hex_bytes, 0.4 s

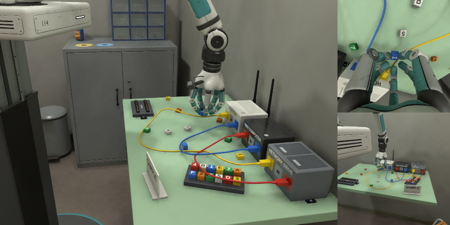R 136 398 976, -5 99 9, 15 -8 98, 25, tips 0 -22 146, 24 -3 146, 11 16 145, -12 16 145, -18 -6 144. Base. Camera 472, 0 39 92, 100 -1 0

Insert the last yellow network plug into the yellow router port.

8028A583470F7E21EADE3800800800800800800800800800800800800800800800800800800
